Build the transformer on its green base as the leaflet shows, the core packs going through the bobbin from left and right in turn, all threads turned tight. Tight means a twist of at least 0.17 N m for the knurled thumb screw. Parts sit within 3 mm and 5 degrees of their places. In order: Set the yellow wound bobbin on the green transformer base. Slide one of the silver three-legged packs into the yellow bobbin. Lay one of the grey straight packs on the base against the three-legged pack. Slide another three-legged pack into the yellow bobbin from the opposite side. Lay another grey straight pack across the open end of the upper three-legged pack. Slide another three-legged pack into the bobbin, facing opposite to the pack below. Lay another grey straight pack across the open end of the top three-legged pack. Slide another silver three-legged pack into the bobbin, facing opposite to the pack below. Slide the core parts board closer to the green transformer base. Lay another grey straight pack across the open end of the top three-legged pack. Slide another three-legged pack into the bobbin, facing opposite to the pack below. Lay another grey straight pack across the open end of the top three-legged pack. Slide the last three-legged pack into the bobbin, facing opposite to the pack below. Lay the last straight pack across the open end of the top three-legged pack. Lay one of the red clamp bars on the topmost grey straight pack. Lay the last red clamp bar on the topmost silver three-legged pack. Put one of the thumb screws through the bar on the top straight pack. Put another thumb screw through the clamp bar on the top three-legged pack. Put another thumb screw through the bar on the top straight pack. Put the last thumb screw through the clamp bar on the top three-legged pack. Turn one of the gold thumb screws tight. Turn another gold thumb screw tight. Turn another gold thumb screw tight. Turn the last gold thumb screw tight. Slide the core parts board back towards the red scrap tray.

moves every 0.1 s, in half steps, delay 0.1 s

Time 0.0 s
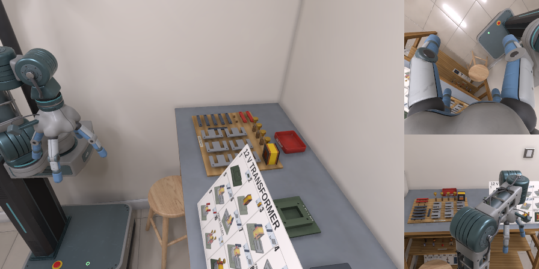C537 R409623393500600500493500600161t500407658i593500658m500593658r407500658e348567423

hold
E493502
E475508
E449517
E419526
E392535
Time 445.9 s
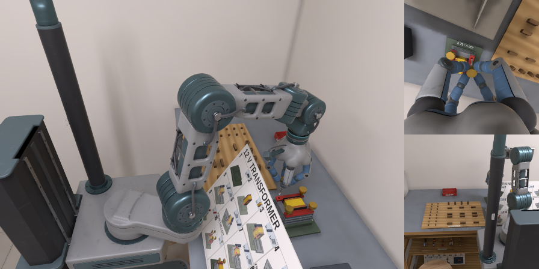C537 R569647394501600500529500596021t500481657i519500657m500520657r480500657e505564366

R500510500501500498500
R500510500
R500508500
R498506499
R500506500
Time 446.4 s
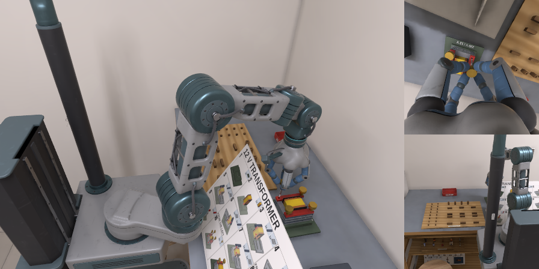C537 R569650394503600501529499596021t500481657i519500657m500520657r480500657e504563365

R500506500
R500506500
R500506500
R500508500
R500510500
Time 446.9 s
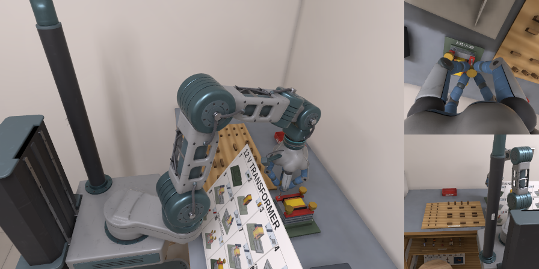C537 R569651394503600501529499596021t500481657i519500657m500520657r480500657e505564366

R500510500
R500510500
R500512500
R500512500
R500512500
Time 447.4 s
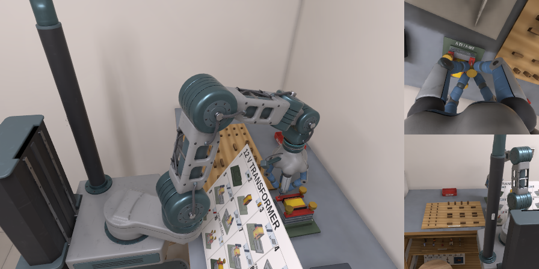C537 R569654394503600501529499596021t500481657i519500657m500520657r480500657e506564366

R500510500
R500510500
R500512500
R500512500
R500510500
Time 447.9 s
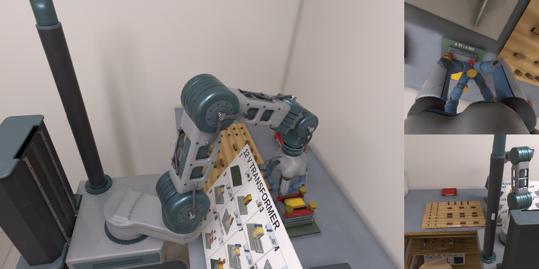C537 R569658394503600501529499596021t500481657i519500657m500520657r480500657e507564366

R500510500i492501497r510501495
R500510500
R500510500
R500508500
R500508500
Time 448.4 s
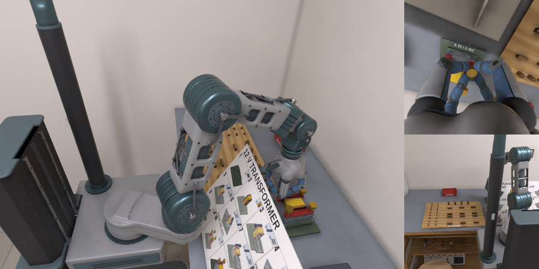C537 R569661394503600500529499596021t500481657i520500657m500520657r480500657e508564367

R500506500
R500504500
R500504500
hold
hold
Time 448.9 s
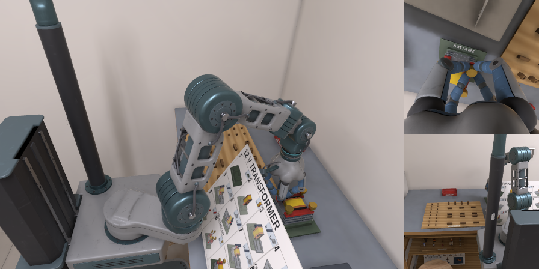C537 R569662394503600500529499596021t500481657i520500657m500520657r480500657e509565367

hold
Rt500503499i495501498m500495498r505501498
R502502501500494500500t500501500i499500500m500499500r501500500
R502502501500476500500t500498500i502500500m500502500r498500500
R502500501499454502500t500496500i504500500m500504500r496500500
R502500501497428501500t500496500i504500500m500504500r496500500
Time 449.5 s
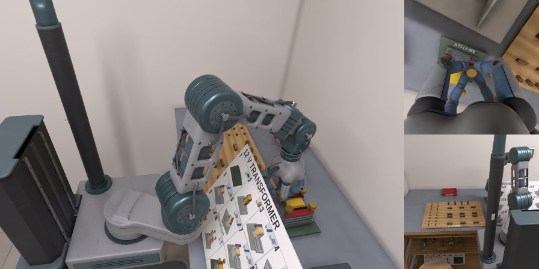C537 R569662394502600501517499598024t500479658i521500658m500521657r479500657e509565367

R500500500497410501500t500497500r498500500
R498500499497402501500t500498500i503500500r498500500
R500500500499398502500t500498500m500501500
R500498500499398502500m500501500
R500500500499398502500
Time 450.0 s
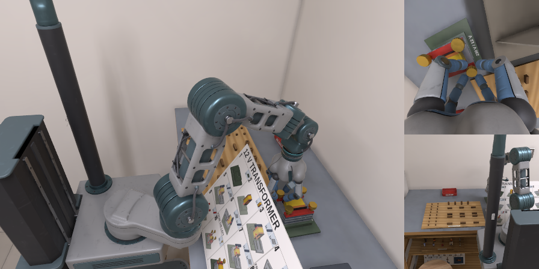C537 R569662394500600500438500578032t500475657i526500658m500525657r475500657e510566366

R500500500500400500500r499500501
R500500500500402500500
R501500498501410498500
R500500500501424498500
R500500500500454500500
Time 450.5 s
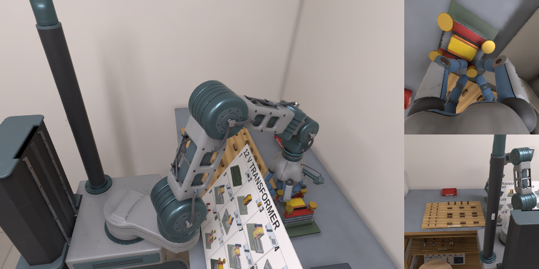C537 R569662394500600500400500503033t500474658i526500658m500526657r474500658e511566364

hold
hold
hold
R500498500t500506500i494500500m500494500r507500500
R501498498500502500500t500512500i488500500m500488500r512500500
R499498497500504500500
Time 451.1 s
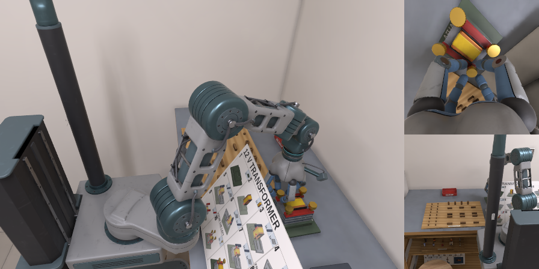C537 R569662394500600500400500490031t500475658i525500658m500525657r475500658e511567364

R498500499500510500500t500503498i494500498m500495498r506500497
R500502500500528500500t500506495i489500493m500489493r512500492
R500504500500548500500t500511492i483500489m500483489r519500488
R500502500500580500500t500511494i483500490m500483490
R500500500500606500500r518500491
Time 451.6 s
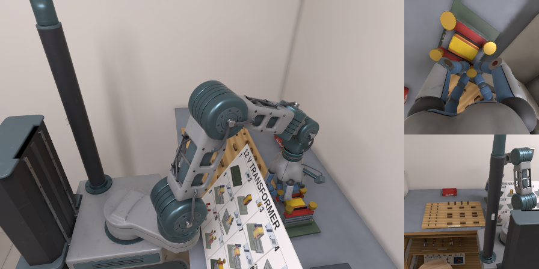C537 R569662394500600500401500510019t500481657i519500657m500519657r481500657e511566364

R500500500500618500500r517500491
R500500500500620500500
R500500500500622500500
R500500500500622500500
R500498500500622500500e501498504
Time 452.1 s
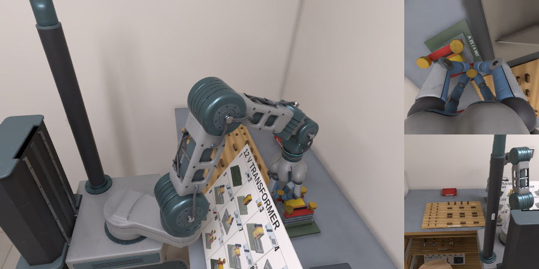C537 R569662394500600500458500591019t500481656i519500657m500519657r481500657e510565366

R500498500500622500500
R500500500500620500500
R500500500500622500500
R500498500502622501500
R500498500502620501500
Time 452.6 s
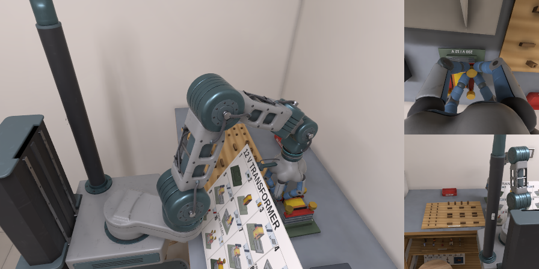C537 R569662394501600500562500578019t500481656i519500657m500519657r481500657e510565369

R500498500500620500500
R500498500500622500500
R501498498500622500500
R501498498500622500500
R501498498500622500500
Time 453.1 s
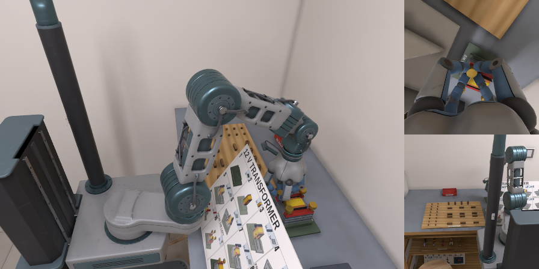C537 R569662394500600500595500469019t500481656i519500657m500519657r481500657e508564374

R501498498500620500500
R501498498500620500500
R500498500500622500500
R500498500501622498500
R501498498501622498500e493500513
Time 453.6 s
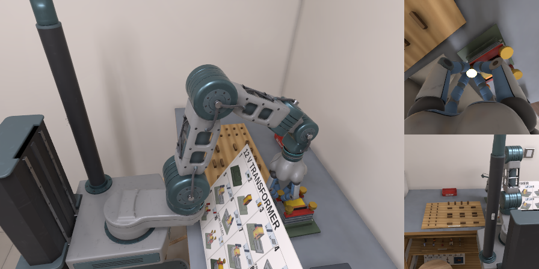C537 R569662394500600500525500403019t500481656i519500657m500519657r481500657e508564378

R501498498500620500500
R501498498500618500500
R500498500500602500500
R500498500500580500500
R500498500500546500500
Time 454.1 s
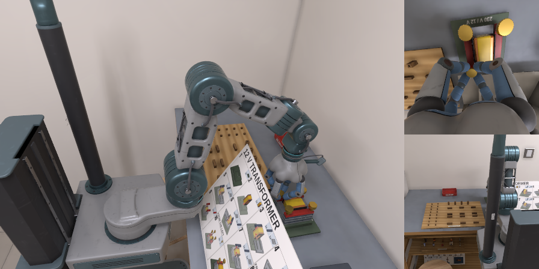C537 R569662394500600500429500430019t500481656i519500657m500519657r481500657e506564382

hold
Rt500509496m499484491
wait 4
R500496500
hold
hold
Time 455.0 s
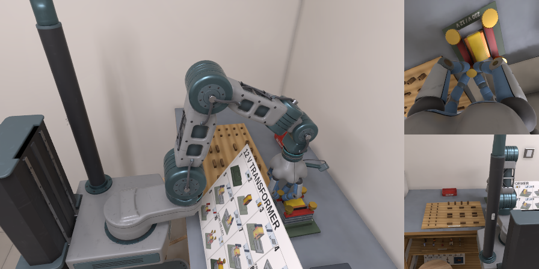C537 R569662394500600500416500446019t500481656i519500657m500519656r481500657e506564383

Rt500505498i491500496m500492496r509500496
R500496500500494500500t500499500i499500500m500499500r499500500
R500496500500474500500t500498500i502500500m500502500r498500500
R500496500500448500500t500496500i504500500m500504500r496500500
R500498500500418500500i504500499
R498500499500394500500t500497500
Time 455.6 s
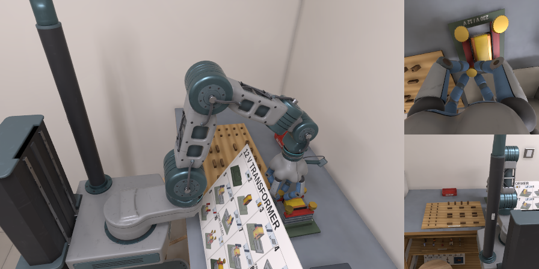C537 R569662394500600500433500425026t500478657i522500657m500523657r478500658e506563383

R499500497500382500500t500498500i503500500r497500500
R501500498500378500500t500498500m500502500
R500500500500378500500e507500475
R500500500500378500500t500499501
R498500499500380500500t500499501m500501501
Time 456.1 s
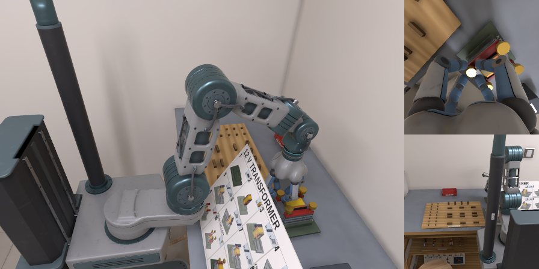C537 R569662394500600500545500411032t500475657i525500657m500525657r475500657e508563376

R500500500500380500500
R500500500500378500500
R501500498500378500500
R500500500500380500500
R500500500500380500500
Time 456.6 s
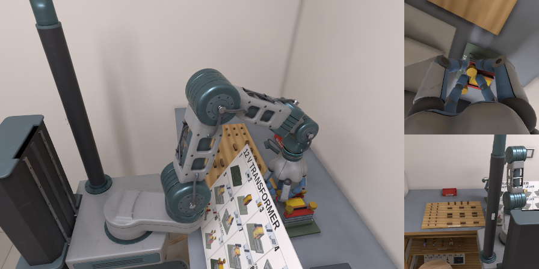C537 R569662394500600500599500489033t500474658i525500657m500526658r474500658e508564373

R500500500500380500500
R500498500500378500500
R500498500500378500500
R500500500498378499500
R500500500498380499500
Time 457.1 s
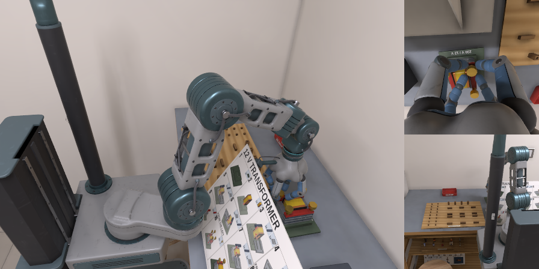C537 R569662394500600500555500584033t500474658i525500657m500526658r474500658e509564369

R500500500500380500500
R500500500500378500500
R500500500500378500500
R500500500500380500500
R500500500500380500500
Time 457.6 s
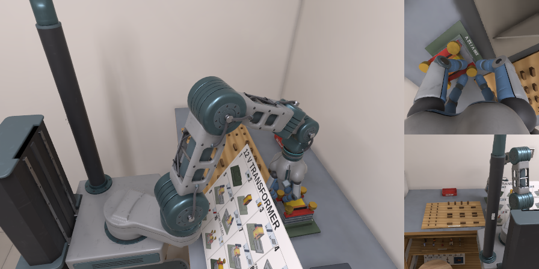C537 R569662394500600500441500580033t500474658i525500657m500526658r474500658e511565366

R500500500500378500500
R500500500500382500500
R500500500500398500500
R500500500501420498500
R500500500501454498500
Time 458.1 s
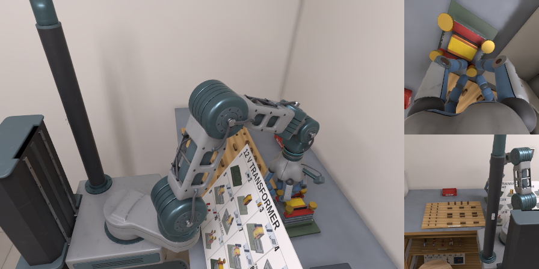C537 R569662394500600500400500503033t500474658i525500657m500526658r474500658e511566364

R498500499500484500500
hold
hold
hold
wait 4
R500502500500506500500t500512500i489500501m500488500r512500500
